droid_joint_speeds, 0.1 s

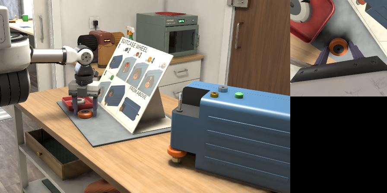R joints -92 88 94 104 93 86 -59, 625 318 25, 1 0 -100, 72 -69 0, 63. Torso joints 686. Camera 17 -795 519, 59 74 -32, 78 -62 2

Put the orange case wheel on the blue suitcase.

[0.00, 0.00, 0.00, 0.00, 0.00, 0.00, 0.00, 0.85, 0.000]
